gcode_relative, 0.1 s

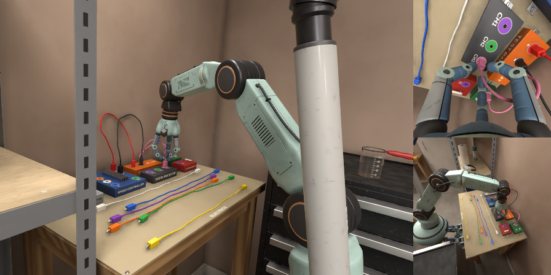R 565 -191 75, 9 -2 -100, 100 2 8, 23, tips 0 -19 147, 17 10 146, -17 10 147. Base. Camera -112 595 356, 53 -83 -19, -83 -55 8

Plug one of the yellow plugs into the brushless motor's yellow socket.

G91 G1 X-4.5 Y2.5 Z8.8 A0.0 B0.0 C0.0 S22.9
